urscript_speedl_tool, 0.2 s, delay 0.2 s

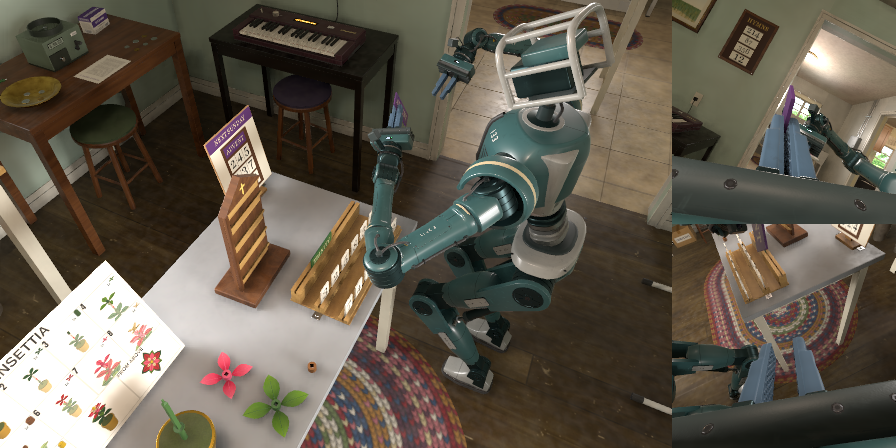R 329 872 1390, -56 57 -60, -74 -1 68, 20. L 174 808 1203, 20 -40 89, 90 -28 -33, 3. Base. Camera 1893, 0 73 68, 100 0 0

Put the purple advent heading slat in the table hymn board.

speedl(in_tool([0.000, 0.000, 0.000, 0.00, 0.00, 0.00]), a=5) # right
rq_move(209) # right
speedl(in_tool([0.000, 0.000, 0.000, 0.00, 0.00, 0.00]), a=5) # left
rq_move(246) # left
set_base([-0.001, 0.031, 0.02])
